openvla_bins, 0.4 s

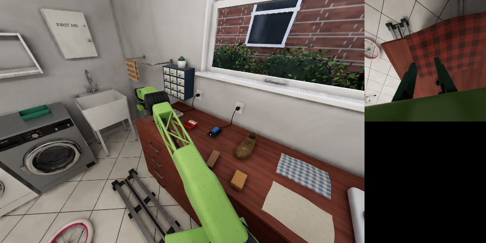R -362 -53 1204, 1 83 56, 66 -42 61, 40. Base. Head -10 35. Camera 675, 0 -82 -57

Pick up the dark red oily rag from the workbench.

128 130 129 128 128 128 98 128 128 128 128 128
